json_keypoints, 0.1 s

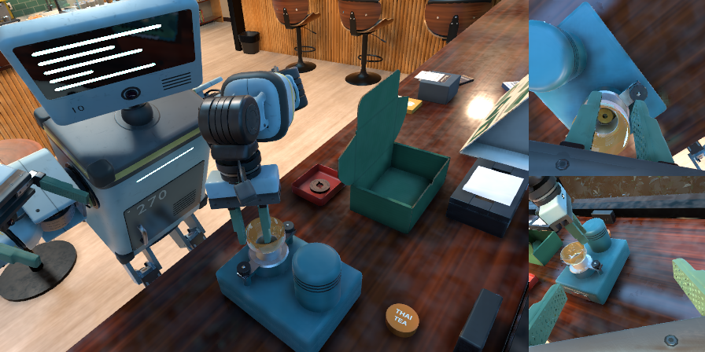R 344 -283 322, 77 48 -42, 51 -86 -7, 110. L 519 -61 215, 14 -10 -99, -78 -62 -5, 32. Base. Camera 846 -325 650, -58 55 -60, 74 66 -12
{"right": {"points": [252.3, -341.0, 372.7, 311.2, -227.0, 326.2, 377.2, -338.7, 317.7]}, "left": {"points": [502.6, -49.6, 333.0, 498.8, -77.4, 213.5, 539.4, -44.9, 216.0]}, "base": [0.0, 0.0, 0.000]}

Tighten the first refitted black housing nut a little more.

{"right": {"points": [252.2, -341.1, 372.8, 311.1, -227.1, 326.3, 377.2, -338.7, 317.9]}, "left": {"points": [502.1, -70.6, 311.4, 489.1, -92.6, 191.3, 527.3, -57.2, 192.0]}, "base": [-0.1, 0.2, 0.000]}
